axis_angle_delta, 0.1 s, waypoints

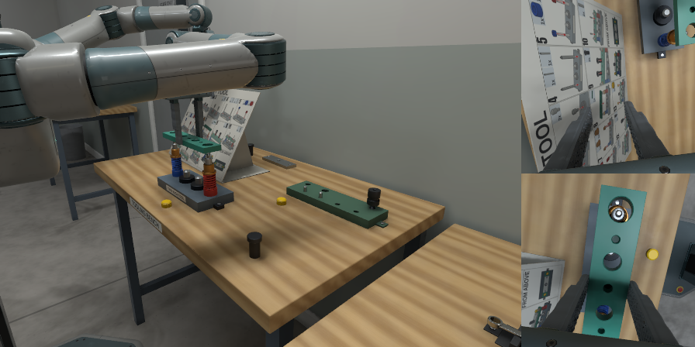R 474 -3 176, 0 0 -100, -100 -6 0, 56. L 642 218 278, 0 0 -100, -100 -6 0, 48. Base. Camera 81 -902 399, 55 76 -33, 81 -59 0

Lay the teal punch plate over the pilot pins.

right position: -0.1 0.2 -3.3; gripper: 4.6
left position: -0.1 0.0 0.0; rotation: 0.89 0.39 0.24 0.1
base: 0.0 0.0 0.0
